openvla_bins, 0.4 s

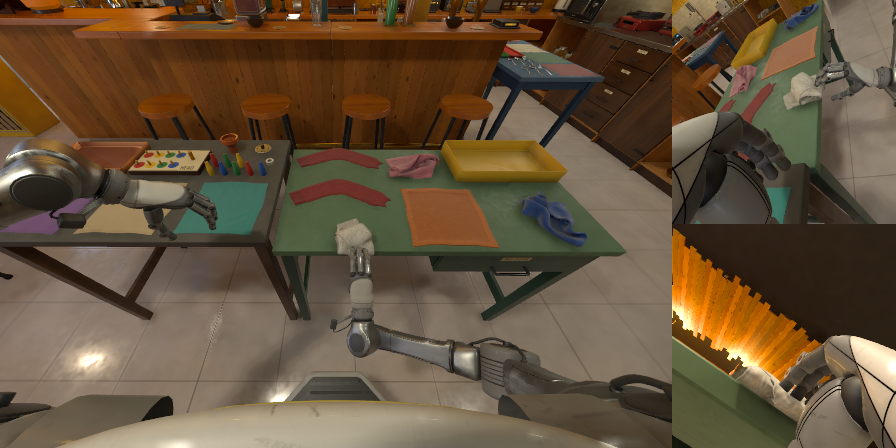R 61 119 730, 0 -62 78, 0 -78 -62, 72, tips 12 8 134, 25 97 135, 7 96 135, -11 95 131. L -342 13 530, 0 64 77, -87 38 -32, 69, tips 12 -8 134, 25 -94 135, 7 -93 135, -11 -94 131. Base. Head 0 50. Camera 1415, 0 -64 -77

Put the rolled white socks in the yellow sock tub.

127 118 114 118 125 124 182 128 128 128 128 129 128 128 129 128 128 128 128 128 128 128 128 128 128 170 128 128 128 128 128 128 128 128 128 128 128 128 128 128 128 128 128
